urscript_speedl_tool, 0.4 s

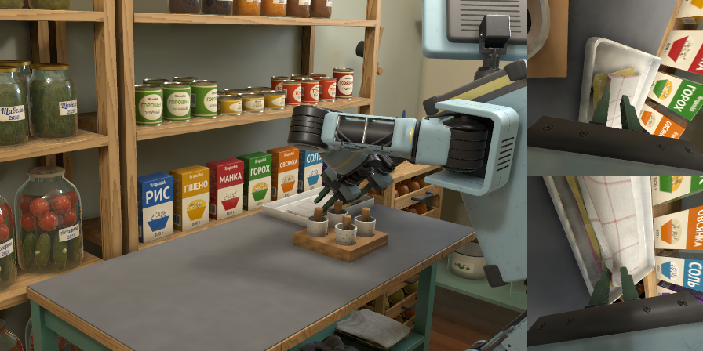R 305 523 1852, -49 77 41, -59 -64 50, 20. L 185 522 1718, -48 76 43, -57 -65 51, 20. Base. Camera 575, 1 25 97, 100 -3 0

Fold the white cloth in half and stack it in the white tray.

speedl(in_tool([0.001, 0.039, -0.082, 0.19, 0.01, 0.00]), a=5) # right
rq_move(209) # right
speedl(in_tool([0.000, 0.039, -0.080, 0.18, 0.00, -0.02]), a=5) # left
rq_move(209) # left
set_base([0.000, 0.000, 0.000])
